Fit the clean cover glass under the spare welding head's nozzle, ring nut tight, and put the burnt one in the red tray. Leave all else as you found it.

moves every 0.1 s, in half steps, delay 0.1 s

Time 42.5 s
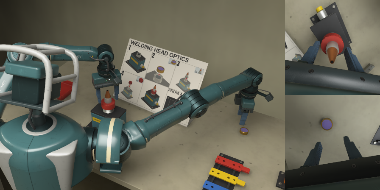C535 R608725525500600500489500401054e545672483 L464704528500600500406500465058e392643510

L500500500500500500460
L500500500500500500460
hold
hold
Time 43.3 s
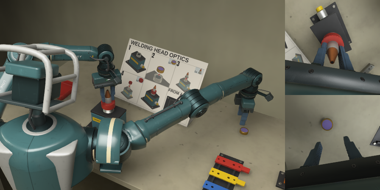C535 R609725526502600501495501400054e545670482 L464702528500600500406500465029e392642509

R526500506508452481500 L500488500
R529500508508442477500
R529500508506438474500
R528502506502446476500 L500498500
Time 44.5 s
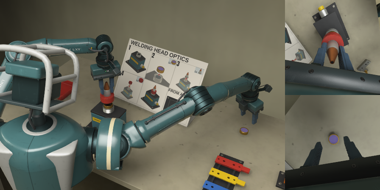C535 R617726528522597513553500415054e547661474 L463693529500600500407500463029e392640508

L425486540500478500500
L410506549500472500500e427486510
L406512551500470500500
L408520549500472502500
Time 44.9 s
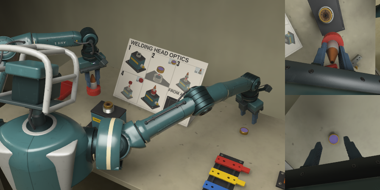C535 R617726528522597513553500415054e547661474 L446691538501600500415501447029e379636509

L412532547500472502500
L418548544500470500500
L425562540500470500500
L429572539500472502500
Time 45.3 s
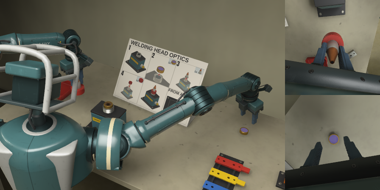C535 R617726528522597513553500415054e547661474 L426701549500600500431500427029e361639512

L433576537500472502500
L442582530500470500500
L454586523500470500500
L471586514500474500500
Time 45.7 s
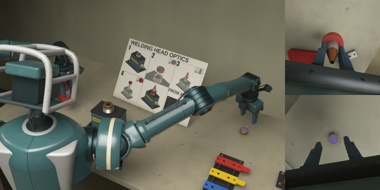C535 R617726528522597513553500415054e547661474 L413719556500600500449500414029e353645516

R500500500 L487580507500480500500e505522514
L496564502500488500500e507522515
L500546498500494500500e497530516
L502530498e493528512
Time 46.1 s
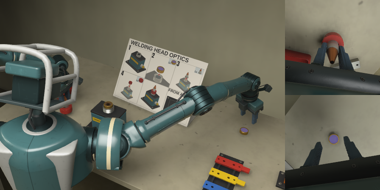C535 R617726528522597513552500415054e547661474 L412733557500600500458500409029e354649518

L500518500
L500508500
L500502500
hold
hold
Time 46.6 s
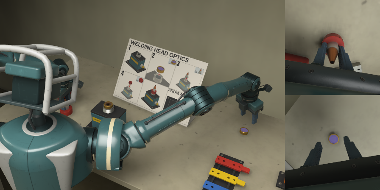C535 R617726528522597513553500415054e547661474 L412736557500600500459500409029e353653520

L500504500500500500525
hold
hold
hold
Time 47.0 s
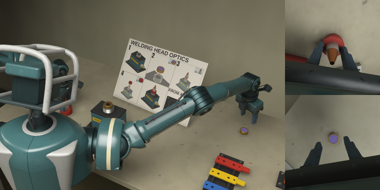C535 R617726528522597513553500415054e547661474 L412737557500600500459500409048e353653520

hold
hold
R500508500 L500494500
R500524500 L500484500
R500548500 L500464500500504500500
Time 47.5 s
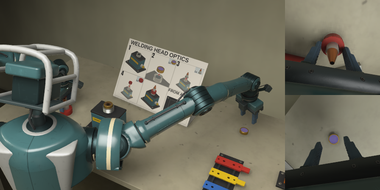C535 R617727528522597513553500415054e547662474 L412736557500600500459500409054e353653520

R502570500 L502440500500508500500
R502572500502500498500 L510422497500512500500
R500558502 L523414488500516500500
R500536502 L542418477500516500500
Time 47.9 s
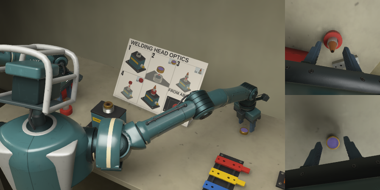C535 R617739528522597514552500415054e548666475 L413725557500600500454500411054e352649517

L563428467500516500500
R500502500 L577438460500516500500
L582444456500516500500
L584456454500516500500
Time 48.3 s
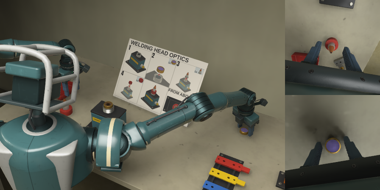C535 R617744528523596514553500415054e549668475 L427707549500600500442500419054e363641514

L588472451500516500500
L592484449500516500500
L596494447500516500500
L594504451500516500500
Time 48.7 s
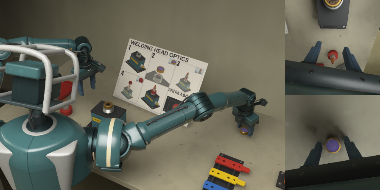C535 R617744528523596514553500415054e549668475 L447701538500600500432500426054e379640512

L584514454500514500500
L565526463500512498500
R500500500 L542538477500510498500
L521538490500506498500
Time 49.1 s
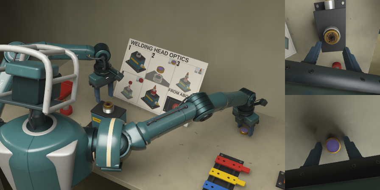C535 R617744528523596514553500415054e549668475 L463705529500600500425500434054e391644511

L506528496
L500514500
hold
hold
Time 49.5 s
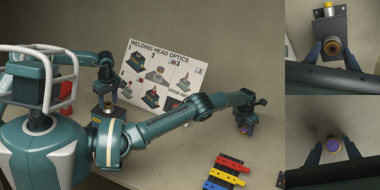C535 R617744528523596514553500415054e549668475 L465710528500600500424500435054e392645511

L500500500
hold
R500500500500500500460 L500500500500502500460
R500500500500500500460 L500500500500502500460
R500500500500500500460 L500500500500500500460
R500500500500500500460 L500500500500500500460
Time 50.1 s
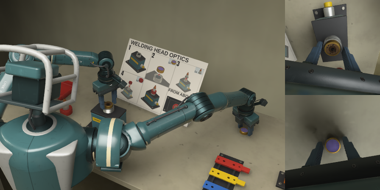C535 R617744528523596514553500415040e549668475 L465710528500600500424500436041e392645511

R500500500500500500462 L500500500500500500462
hold
R500496500 L500496500500498500500
R500486500 L500486500
R500464500498494500500 L496470504500492500500
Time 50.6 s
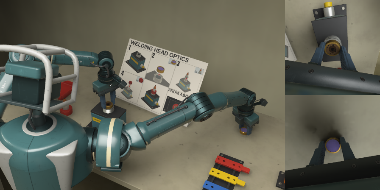C535 R617744528522596514553500415036e549668475 L465710528500600500424500435037e392645511

R498440500498488502500 L487454513500484500500
R492420499498484502500e506478474 L470454528500478500500
R480412498498478502500e511478455 L448468546498474500500
R460418499496476502500e513480439 L433484561498470500500
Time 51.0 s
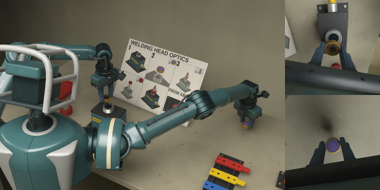C535 R616730528520597515561500421036e550663469 L460701533500600500433500426037e387641511

R436428499496476502500e511474433 L422496570500470500500
R418436500498478502500e505468434 L418502572500472502500
R408442499498478502500 L418508574500472502500
R406446501498478502500 L420516572502472500500
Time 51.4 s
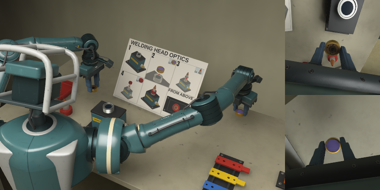C535 R601714528516597517574499433036e551657455 L443700548500600499451499413037e375642514

R406446501498478502500 L420524572502472500500e459510513
R404448501498478502500 L422532570500472500500
R402454501498476502500 L425536568500472500500
R400464500498476504500 L423538568500472502500
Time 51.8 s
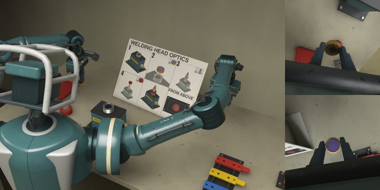C535 R581703529513597518584499446036e549651446 L426706563500600499471500404037e367646517

R396476500498478504500 L423538568502472502500
R394488502498478502500 L425538568502472500500
R390496502498476502500 L424538570502470500500
R388500501500476502500 L424538570500472500500e486552521
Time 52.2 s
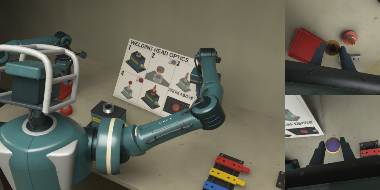C535 R561698529510598519591499459036e548648444 L412713576500600500489500401037e363651520

R390502502500478502500 L425536568500472500500e492556521
R390502502500478502500 L431532559500474502500
R388502501500476504500 L446526548502480502500
R390502502500476504500 L468518530502488502500
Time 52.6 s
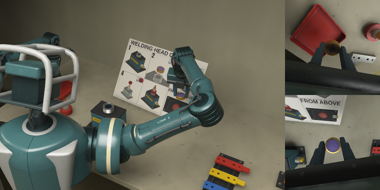C535 R537697529506598521597499476036e546645443 L396721591500600499511499401037e362663525

R390502502500478502500 L485506513
R388502501502478502500
R388502501502476502500e468462530
R388502501502476502500 L502500500
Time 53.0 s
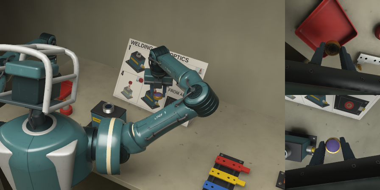C535 R514697529502598522600500493036e542639448 L391724595500600500516500401037e363666526

R388502501502478502500e471474544
R390502502500478502500e482492555
R390502502502476502500e481496561
R391500504502478502500e479500565
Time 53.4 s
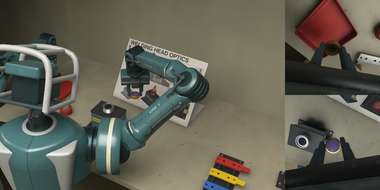C535 R490697530498597523599499510036e535632457 L391724595500600500516500401037e363667526

R394500502502478502500e477504570
R412502501502482502500e481510563
R438502501502488502500e488512549
R464502501500492504500e494512530
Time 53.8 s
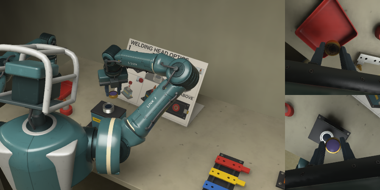C535 R468697530495597525597499525036e530633471 L391724595500600500516500401037e363666526

R484500501e499506514
R496500500e500504504
hold
hold
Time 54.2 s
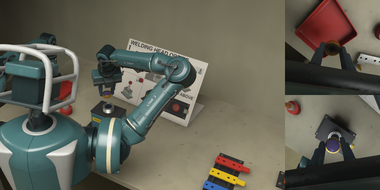C535 R464697530492597524596500529036e529634475 L391724595500600500516500401037e363667526

R502514500 L502512502502500498500
R502530502 L504530502506500498500
R502548504 L506552502508500499500
R504556504500500498500 L508564505510500497500
